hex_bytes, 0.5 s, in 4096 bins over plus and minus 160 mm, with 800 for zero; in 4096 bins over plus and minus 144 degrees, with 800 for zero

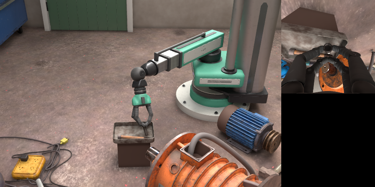R 9 974 1344, 12 87 -48, 97 0 24, 15, tips 18 -16 146, 18 16 145, -18 4 146, -18 -5 146. Camera 1184, 0 51 86, 100 1 0

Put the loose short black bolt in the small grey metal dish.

89880B8E18018B2800FEC800800800800800800800800800800800800
